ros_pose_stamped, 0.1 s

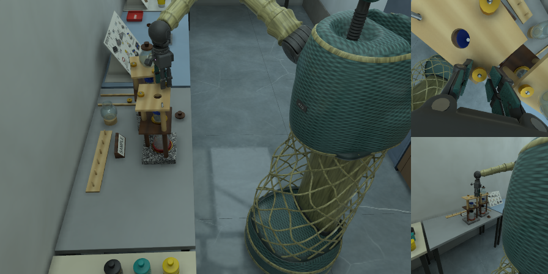R 608 -432 1096, -1 1 -100, 10 -100 -1, 39. Base. Camera 993 786 1972, -32 -65 -69, -91 42 2
pose: {position: {x: 0.6076, y: -0.4316, z: 1.0956}, orientation: {x: -0.999, y: -0.049, z: 0.003, w: 0.004}}
gripper: {position: 0.0392}
base: {forward: 0.0000, left: 0.0000, turn_left: 0.000}

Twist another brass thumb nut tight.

pose: {position: {x: 0.6072, y: -0.4311, z: 1.0963}, orientation: {x: -0.963, y: -0.268, z: 0.004, w: 0.003}}
